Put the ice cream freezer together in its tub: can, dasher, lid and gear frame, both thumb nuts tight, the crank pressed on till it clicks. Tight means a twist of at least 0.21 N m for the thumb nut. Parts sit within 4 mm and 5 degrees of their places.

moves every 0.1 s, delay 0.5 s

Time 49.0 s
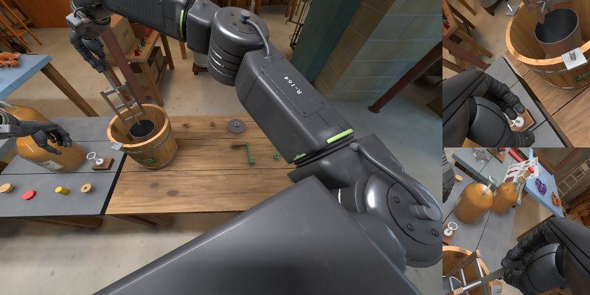C556 R414559359497600505403496524000t512533603i521544606m504541604r491536547l482535543e507533326 L377596317503597477500477403022t513479605i518444606m504443606r489443603l477441592e376539230

hold
hold
R503499499
hold
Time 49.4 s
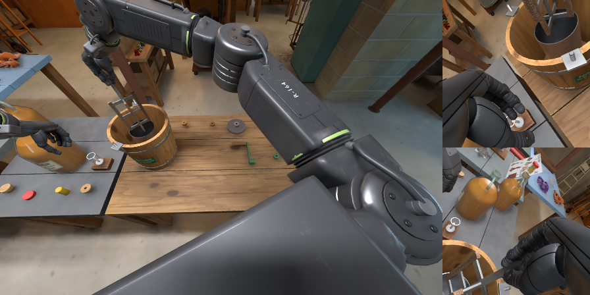C556 R414568359497600505403496524000t512533603i521544606m504541604r491536547l482535543e508538328 L377596317503597477500477403022t513479605i518444606m504443606r489443603l477441592e376539230

hold
hold
hold
hold
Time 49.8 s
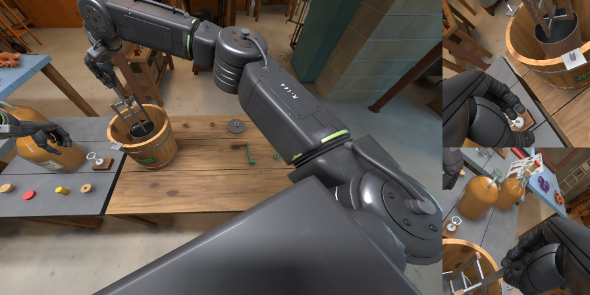C556 R414569359497600505403496524000t512533603i521544606m504541604r491536547l482535543e508538328 L377596317503597477500477403022t513479605i518444606m504443606r489443603l477441592e376539230

R503498499
hold
R504498499
hold
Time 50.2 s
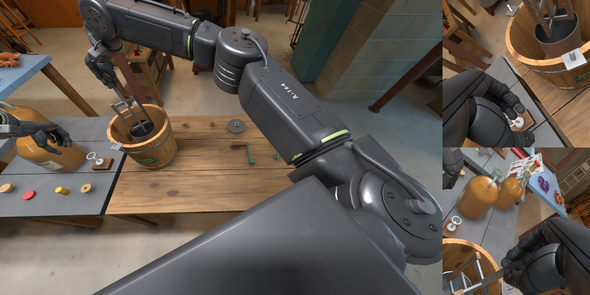C556 R414569359497600505403496524000t512533603i521544606m504541604r491536547l482535543e509538328 L377596317503597477500477403022t513479605i518444606m504443606r489443603l477441592e376539230

hold
R502498498
hold
hold
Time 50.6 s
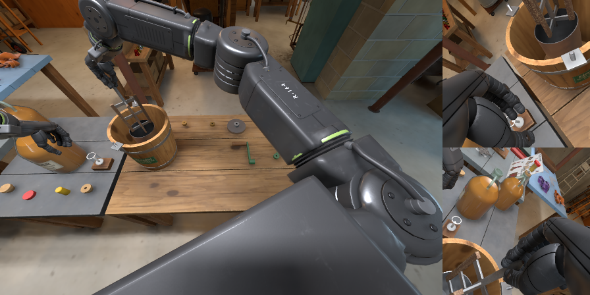C556 R414569359497600505403496524000t512533603i521544606m504541604r491536547l482535543e509538328 L377596317503597477500477403022t513479605i518444606m504443606r489443603l477441592e376539230

R503500498500500502500
R504502497499500503500
R504506498499500503500
R503508498
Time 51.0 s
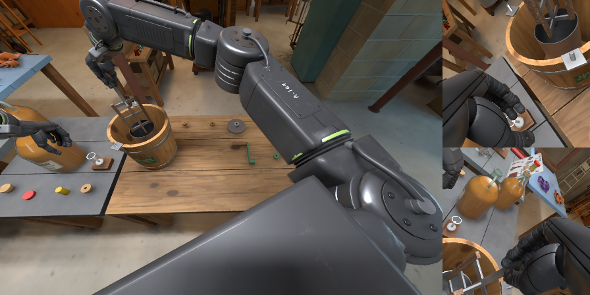C556 R415569359497600505403496524000t512533603i521544606m504541604r491536547l482535543e509538329 L377596317503597477500477403022t513479605i518444606m504443606r489443603l477441592e376539230

R503510499
R502511499
R502511499
R502509499
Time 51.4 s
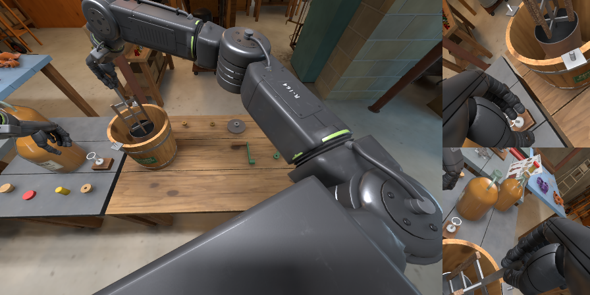C556 R415570358495600504403494524000t512533603i521544606m504541604r491536547l482535543e511539330 L377596317503597477500477403022t513479605i518444606m504443606r489443603l477441592e376539230

hold
R502502499
hold
hold
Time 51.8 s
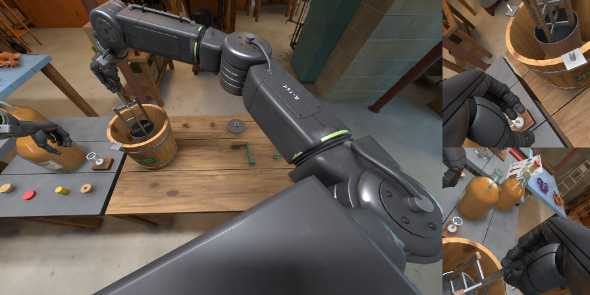C556 R415574358494600504403493524000t512533603i521544606m504541604r491536547l482535543e512541330 L377596317503597477500477403022t513479605i518444606m504443606r489443603l477441592e376539230

hold
R502504499500500501500
R502511499500500502500
R502519499
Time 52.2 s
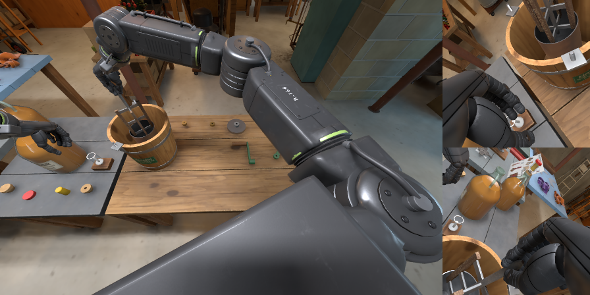C556 R415576358494600504403493524000t512533603i521544606m504541604r491536547l482535543e512542330 L377596317503597477500477403022t513479605i518444606m504443606r489443603l477441592e375539230

R502525499
R502528499
R502529499
R502529499
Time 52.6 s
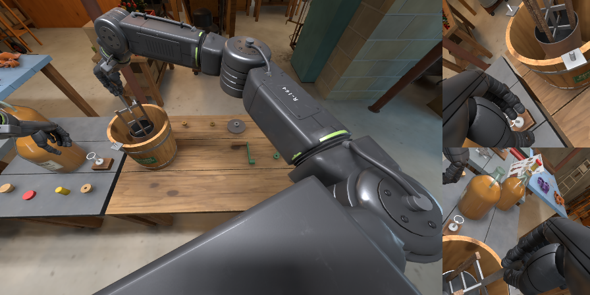C556 R415577358493600504403492524000t512533603i521544606m504541604r491536547l482535543e512543331 L377596317503597477500477403022t513479605i518444606m504443606r489443603l477441592e376539230

R502529499
R502530499
R502529499
R502530499e496516498
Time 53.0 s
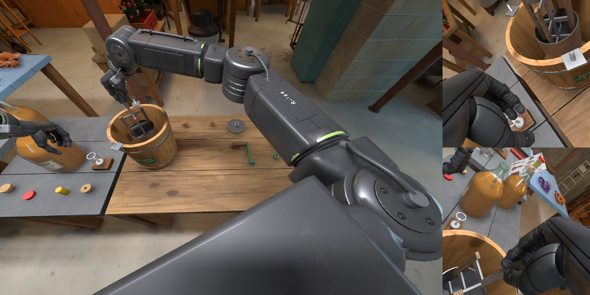C556 R415586358492600504403492524000t512533603i521544606m504541604r491536547l482535543e513548332 L377596317503597477500477403022t513479605i518444606m504443606r489443603l477441592e375539230

R502528499e496514498
R502526499e497514497
R502522499e497512497
R502514499e496508498
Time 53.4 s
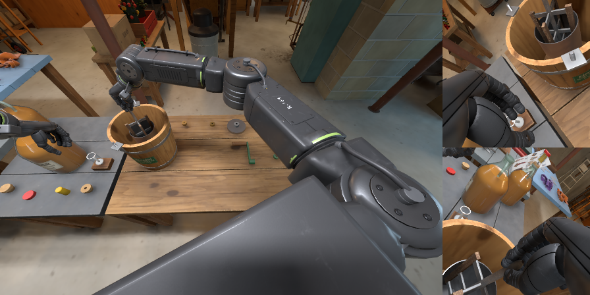C556 R415596359493600504403492524000t512533603i521544606m504541604r491536547l482535543e513554332 L377596317503597477500477403022t513479605i518444606m504443606r489443603l477441592e375539230

hold
hold
hold
hold
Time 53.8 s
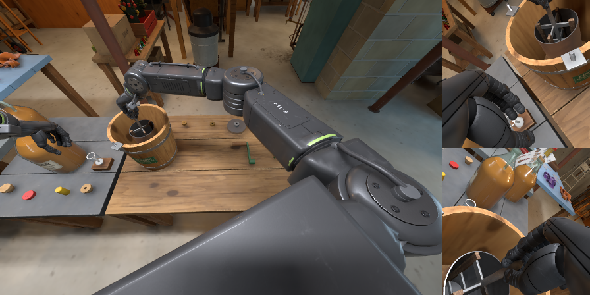C556 R415605359492600504403492524000t512533603i521544606m504541604r491536547l482535543e513558331 L377596317503597477500477403022t513479605i518444606m504443606r489443603l477441592e376539230

R502499499
R502502499
R502504499
R502505499
R502505499
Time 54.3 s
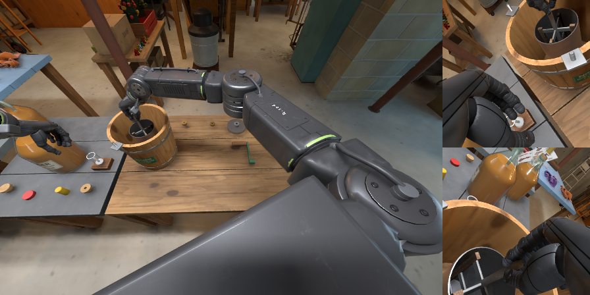C556 R415607359492600504403492524000t512533603i521544606m504541604r491536547l482535543e513559331 L377595317503597477500477403022t513479605i518444606m504443606r489443603l477441592e375539230

R502506499
R502506499
R502505499
R502503499
hold
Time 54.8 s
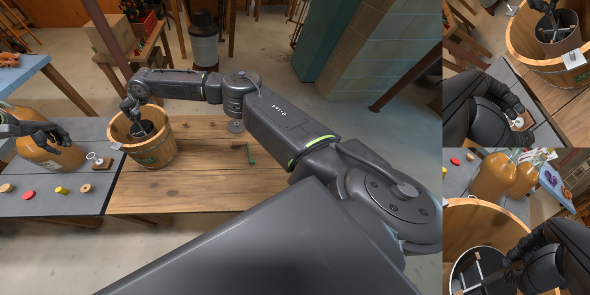C556 R415609359492600504403492524000t512533603i521544606m504541604r491536547l482535543e513560331 L377595317503597477500477403022t513479605i518444606m504443606r489443603l477441592e376539230

R502498499
hold
hold
hold
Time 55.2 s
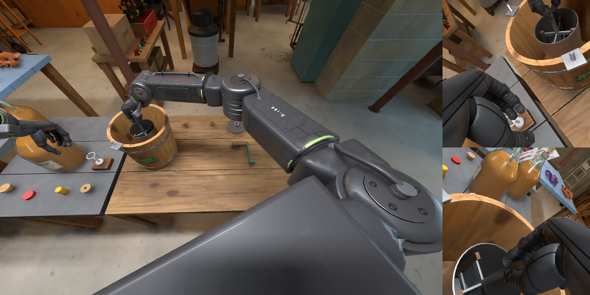C556 R415611359492600504403492524000t512533603i521544606m504541604r491536547l482535543e512561331 L377595317503597477500477403022t513479605i518444606m504443606r489443603l477441592e375539230

hold
hold
R502500499t502509497i497492497
R501503499t501504499i499497499m500499499
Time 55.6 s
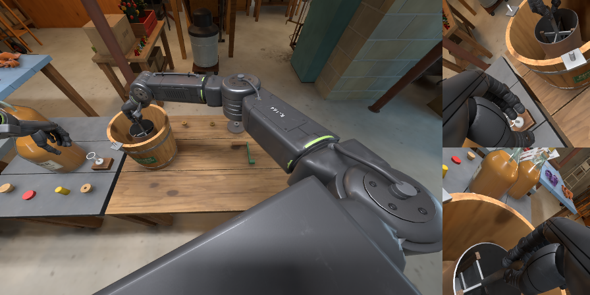C556 R415611359492600504403492524000t512533603i521544606m504541604r491536547l482535543e512561330 L377595317503597477500477403022t513479605i518444606m504443606r489443603l477441592e376539230

R501505499t500499500i500501500m500501500
R502507499t500499500i500501500
R502508499t500498500i500502500m500502500
R502507499t500498500i499502500m500503501
R501506499t500495500i499505499m500508501r500500501l500500501
R501505499t501487500i499514498m500516501l500500502
Rt501489501i499512499m501514501r500499505l500499502
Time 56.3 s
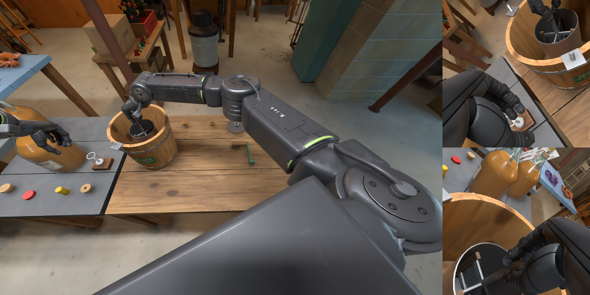C556 R415611359492600504403491524000t512532603i521546606m504542603r491536547l482535543e512562331 L377595317503597477500477403022t513479605i518444606m504443606r489443603l477441592e375539230

Rt501494501i500507500m501508501r500499503l501498505
R502500499t500500501
Ri500499500r500500502l500500503
Rt500501500l500500502
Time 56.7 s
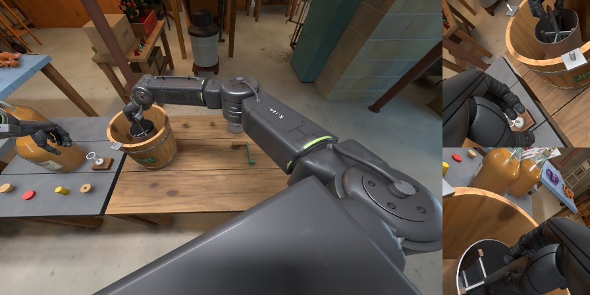C556 R415614359492600504403492524009t511527604i521550606m504547604r491536548l482535543e512563330 L377595317503597477500477403022t513479605i518444606m504443606r489443603l477441592e375539230

hold
R502494499r500500502
R502486499
R502476499
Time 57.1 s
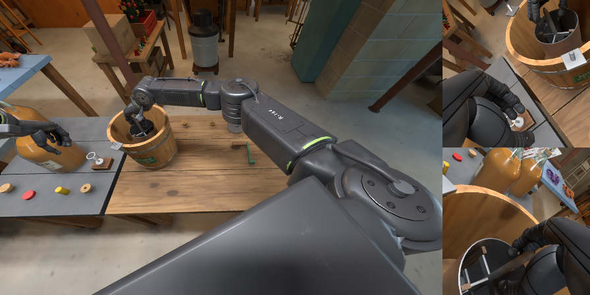C556 R415615359492600504403492524027t512519605i520559605m505559605r491535551l482533548e512563330 L377595317503597477500477403022t513479605i518444606m504443606r489443603l477441592e375539230

R502470499
R502466499r500499501
R502464499
R502460499
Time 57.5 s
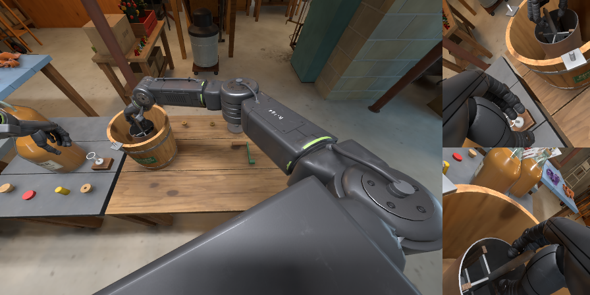C556 R415614359492600504403492524026t512520605i520559605m505559605r491535554l482533550e512563330 L377595317503597477500477403022t513479605i518444606m504443606r489443603l477441592e375539230

R503455500e500476501 Le500501503
R511459503499504502500t500495500i500505500m500506500
R526473508497510504500t500489500i500511500m500511500
R541493514496515506500t500488500i500511500m500511500
